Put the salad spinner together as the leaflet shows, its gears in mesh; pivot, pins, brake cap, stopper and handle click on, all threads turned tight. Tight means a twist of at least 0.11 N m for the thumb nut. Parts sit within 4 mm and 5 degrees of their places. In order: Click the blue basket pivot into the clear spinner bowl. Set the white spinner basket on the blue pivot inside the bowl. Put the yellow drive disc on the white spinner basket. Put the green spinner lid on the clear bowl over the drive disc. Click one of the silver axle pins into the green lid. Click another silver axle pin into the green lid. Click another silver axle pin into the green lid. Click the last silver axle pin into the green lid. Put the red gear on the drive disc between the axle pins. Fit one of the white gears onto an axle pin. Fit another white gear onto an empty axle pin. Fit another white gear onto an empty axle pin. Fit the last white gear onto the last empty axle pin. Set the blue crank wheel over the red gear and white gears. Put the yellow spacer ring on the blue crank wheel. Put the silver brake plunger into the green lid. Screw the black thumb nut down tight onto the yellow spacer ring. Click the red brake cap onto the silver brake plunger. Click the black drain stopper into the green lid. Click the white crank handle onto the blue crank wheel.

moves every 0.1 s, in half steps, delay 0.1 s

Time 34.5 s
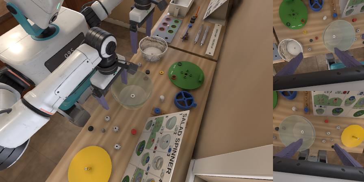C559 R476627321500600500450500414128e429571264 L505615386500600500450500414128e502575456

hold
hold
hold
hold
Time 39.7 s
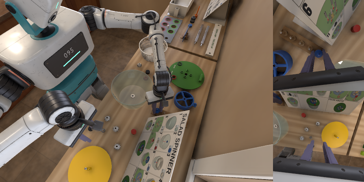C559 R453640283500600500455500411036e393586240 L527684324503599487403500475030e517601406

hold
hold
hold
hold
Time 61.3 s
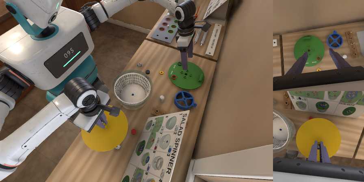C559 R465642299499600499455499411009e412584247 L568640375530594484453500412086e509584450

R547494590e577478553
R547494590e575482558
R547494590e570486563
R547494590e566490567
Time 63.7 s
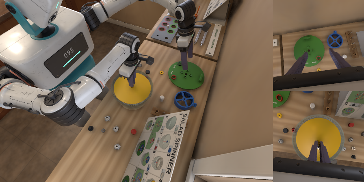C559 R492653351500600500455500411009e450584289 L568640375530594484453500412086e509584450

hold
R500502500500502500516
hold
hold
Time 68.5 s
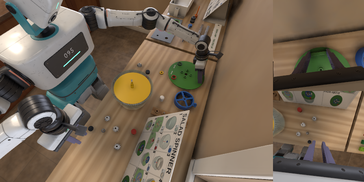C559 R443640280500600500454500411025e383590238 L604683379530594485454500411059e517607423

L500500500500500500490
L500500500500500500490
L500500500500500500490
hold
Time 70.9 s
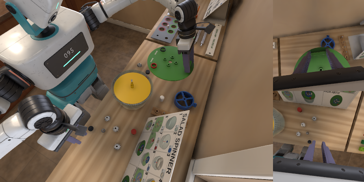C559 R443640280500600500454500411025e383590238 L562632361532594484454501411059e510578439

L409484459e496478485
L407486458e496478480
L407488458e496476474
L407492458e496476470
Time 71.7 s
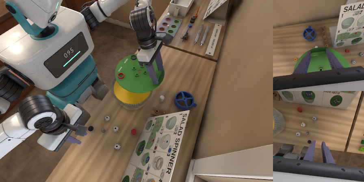C559 R443640280500600500454500411025e383590238 L522629343531594485454501411059e508567429

L458532481
L477530492
L490524498
L498512499
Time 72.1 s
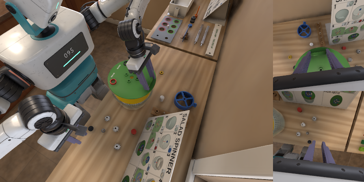C559 R443640280500600500454500411025e383590238 L514636339531594484454500411059e509567423

hold
hold
hold
L499514502
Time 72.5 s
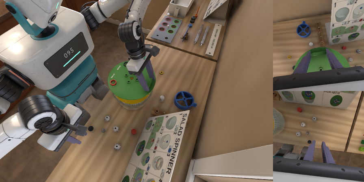C559 R443640280500600500454500411025e383590238 L514636339531594484454500411059e509568423

L499530502501500503500
L500542500
L500548500
L497548501
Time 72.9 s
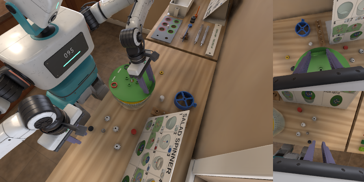C559 R443640280500600500454500411025e383590238 L514645339530594484454500411059e511571422

L497544501e505512494
L498534499
L500520500
L499510502
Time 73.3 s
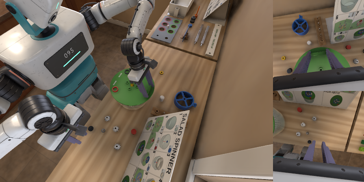C559 R443640280500600500454500411025e383590238 L514653339530594484454500411059e512574421

hold
hold
L500502500500500500517
hold
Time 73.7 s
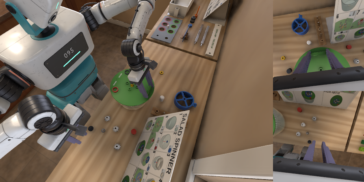C559 R443640280500600500454500411025e383590238 L514653339530594484454500411059e512574421

hold
L500500500
hold
hold
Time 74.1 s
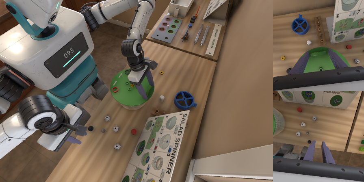C559 R443640280500600500454500411025e383590238 L514654339530594485454500411076e512574421

R500490500 L500490500
R500474500e499484502 L500472500
R500458500e501480503 L501458507500500500494
R500448500e505478504 L503454521501500503500
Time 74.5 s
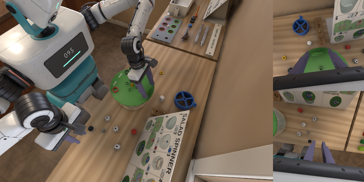C559 R443636280500600500454500411025e383588238 L514649339530594484454500411076e512573421

R499448502e506478505 L506452545503500503500
R499458502 L510448566502500505500
R500472500 L511446582503500508500
L512446589505500509500
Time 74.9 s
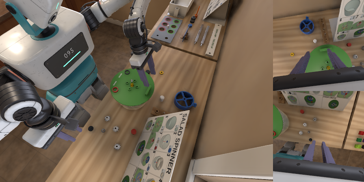C559 R443626280500600500454500411025e384584240 L516638351527595485454500411070e509571433

R500498500 L514448590507500510500e473502578
L513450592507500510500
L513452592507500510500
L514454590507500508500
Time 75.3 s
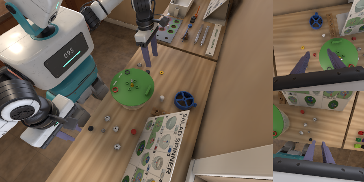C559 R443625280500600500454500411025e385583240 L519625374519597489453499412070e502574455

L512462580506500507500
L511474569
L509490552503498503500
L505504533
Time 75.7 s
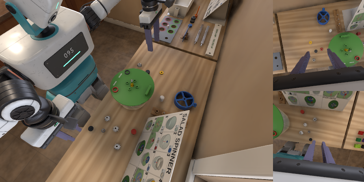C559 R443625280500600500454500411025e385583240 L521619388516598490453499412070e499578463

L503508517
L501506507
hold
hold
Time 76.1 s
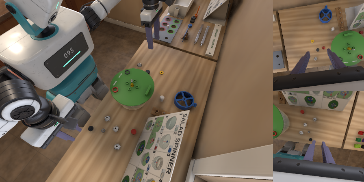C559 R443625280500600500454500411025e385583240 L522620391515598491454499411070e497580466

hold
L504508482500502500460
L509518460500506500500
L514530440501510498500e523482460
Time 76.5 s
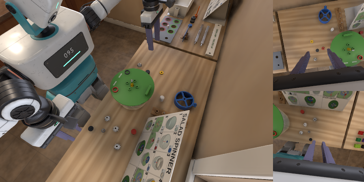C559 R443625280500600500454500411025e385583240 L522622389515598491453499412070e498580465

L517538424501512498500e528480449
L518542412499516497500e533486438
L520546408497518497500e532492433
L521546406496520498500e529494432
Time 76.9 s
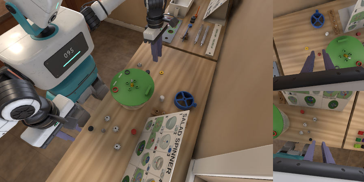C559 R443625280500600500454500411025e385583240 L526630371515598491443501418030e504576453

L521546406496520498500
L519546405495522496500
L519546405495522496500
L519550410497522497500
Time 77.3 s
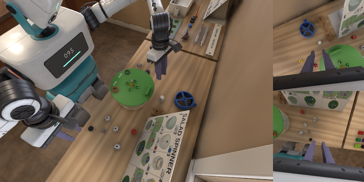C559 R443625280500600500454500411025e385583240 L531642348515598486430500429030e512577432

L520554412497520497500
L519560414495520498500e513526429
L518564418495518498500
L516570430496516498500
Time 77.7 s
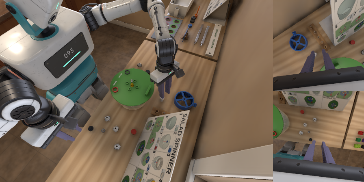C559 R443625280500600500454500411025e385583240 L534654331514598483421500439030e514581419

L515574443496514498500
L509568460496508498500
L505558478499504497500
L502542490e501518489
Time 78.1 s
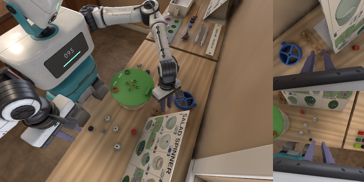C559 R443625280500600500454500411025e385583240 L537669320513597481416500446030e516590407

L502528496498500499500e501510498
L500514500e501504503
Le501502503
L500500500
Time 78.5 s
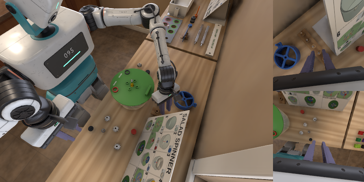C559 R443625280500600500454500411025e385583240 L537674320513597480416500446030e516593406

hold
L500502500
L500510500
L500522500
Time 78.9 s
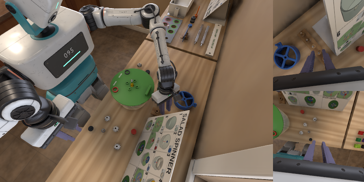C559 R443625280500600500454500411025e385583240 L537675319513597480416500446030e516593406

L500528500
L500530500
L500524500
L500516500
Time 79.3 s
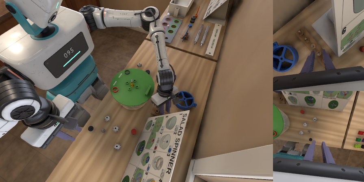C559 R443625280500600500454500411025e385583240 L537682320513597480416500446030e516597405

L500508500
hold
hold
L500500500500500500470
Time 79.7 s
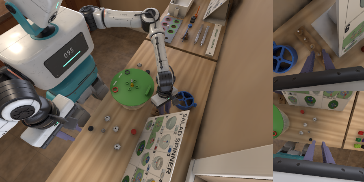C559 R443625280500600500454500411025e385583240 L537683320513597480416500446030e516598405

hold
hold
hold
hold
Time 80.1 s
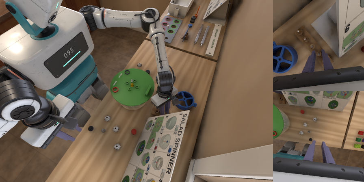C559 R443625280500600500454500411025e385583240 L537683320513597480416500446007e516598405

hold
hold
hold
L500480500e499486502
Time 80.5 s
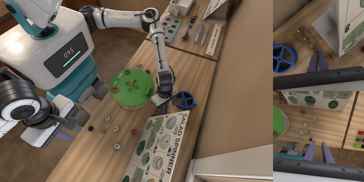C559 R443625280500600500454500411025e385583240 L537683320513597480416500446006e516598405

L500458500e498474504
L499434502e498464505
L497418503e496458514
L493406506e495458515
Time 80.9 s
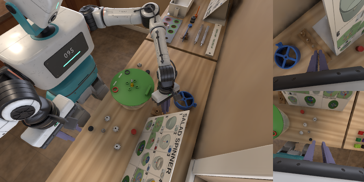C559 R443625280500600500454500411025e385583240 L536669320513597480416500446006e516590407

L487404509e493454516
L481406513e491452520
L475412517e490456522
L467428524
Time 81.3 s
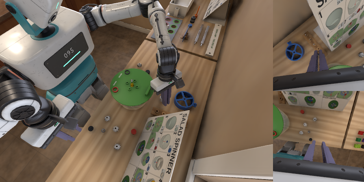C559 R443625280500600500454500411025e385583240 L533650322513597479416500446006e514582410

L459444527
L452460533
L444476541
L435490545e494484543
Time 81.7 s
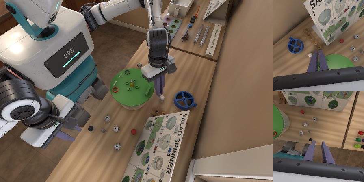C559 R443625280500600500454500411025e385583240 L522639330514597480416500446006e512575419

L428502551e493486545
L428512553e494494543
L431518550e495500540
L442524540e497502527
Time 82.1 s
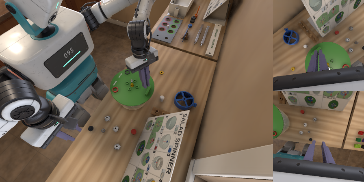C559 R443625280500600500454500411025e385583240 L506641342514597480416501446006e511573429

L456526528
L475528517
L490526507
L499514502
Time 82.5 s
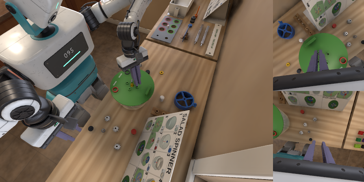C559 R443625280500600500454500411025e385583240 L500646346513597480416500446006e511575432

L500504500
hold
hold
L501508498
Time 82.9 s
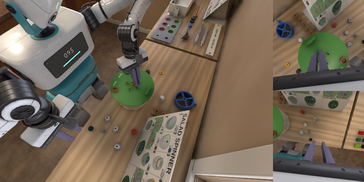C559 R443625280500600500454500411025e385583240 L500647346513597480416500446006e511575432

L501514498
L500518500
L500518500
L500516500
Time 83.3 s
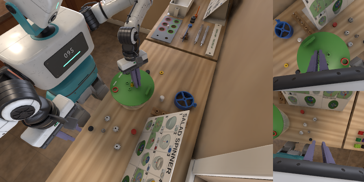C559 R443625280500600500454500411025e385583240 L500650346513597480416500446006e512576431

L500516500
hold
hold
hold
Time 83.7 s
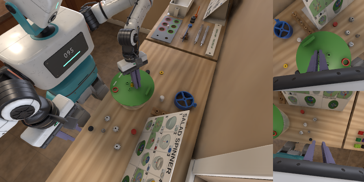C559 R443625280500600500454500411025e385583240 L500652346513597480416500446006e512577431

L500500500
L500494500
L500492500
L500494500
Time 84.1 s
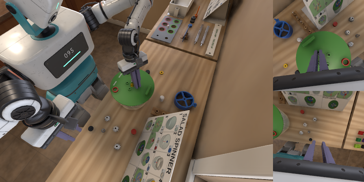C559 R443625280500600500454500411025e385583240 L500651346513597480416500446006e512577431

hold
hold
L500502500
L500506500500502500512
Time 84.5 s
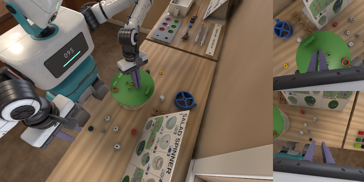C559 R443625280500600500454500411025e385583240 L500651346513597480416500446006e512577431

hold
hold
hold
L500498500
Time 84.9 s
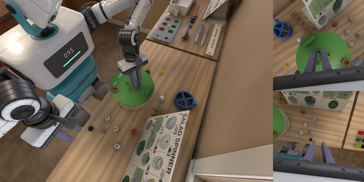C559 R443625280500600500454500411025e385583240 L500652346513597480415500447018e512577431

L500482500
L503466499500500500511
L512456492500504500500e493480501
L526456481498510499500
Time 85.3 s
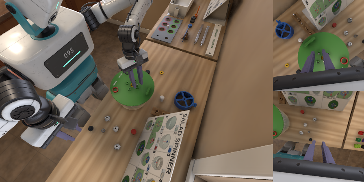C559 R443625280500600500454500411025e385583240 L500646346513597480415500447029e512576432

L546470466498522499500
L566486456498532499500
L575502451496540498500
L577510447495546498500e512528473
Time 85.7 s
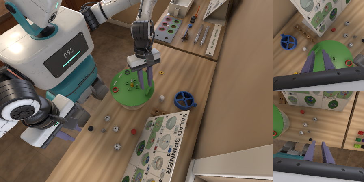C559 R443625280500600500454500411025e385583240 L514641336508597476405500469029e513578428

L579516446493550497500e512530464
L577524447493552497500e513536457
L573534450494552499500e512542450
L570542453494550499500e509546441
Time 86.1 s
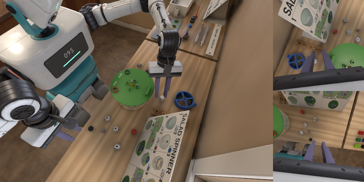C559 R443625280500600500454500411025e385583240 L531646325497595470400499508029e516585418

L561556458494548499500e505548436
L552568464494544499500
L541572473495536498500
L528574482496528498500
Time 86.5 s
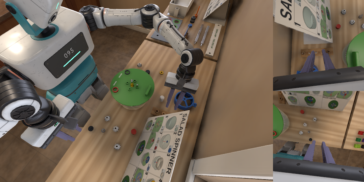C559 R443625280500600500454500411025e385583240 L542660317486594469408499540029e516597403

L517568488498516499500
L508558493
L503542497499500497500
L502526501
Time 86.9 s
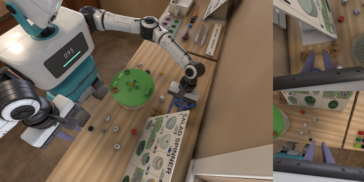C559 R443625280500600500454500411025e385583240 L545673315484594470412500547029e515604398

L500512500
L500506500
hold
hold
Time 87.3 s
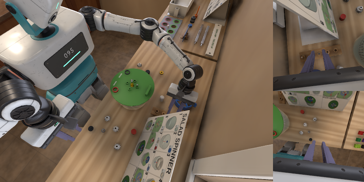C559 R443625280500600500454500411025e385583240 L545674315484594470412500547029e515605399

L500518500
L500536500
L500538500e499512493
L500528500
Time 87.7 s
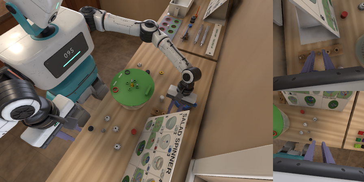C559 R443625280500600500454500411025e385583240 L545681315484594470412500547029e515608398

L500514500
hold
hold
L500498500500500500470
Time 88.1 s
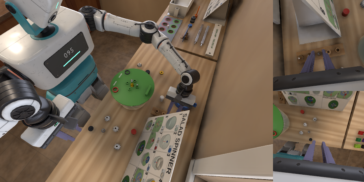C559 R443625280500600500454500411025e385583240 L545682315484594469412500547029e514609398

hold
L500500500
hold
hold
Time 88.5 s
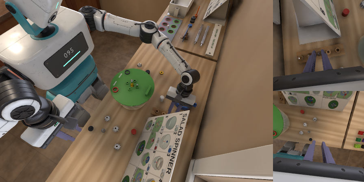C559 R443625280500600500454500411025e385583240 L545682315484594469412500547007e514609398

hold
hold
hold
L500480500
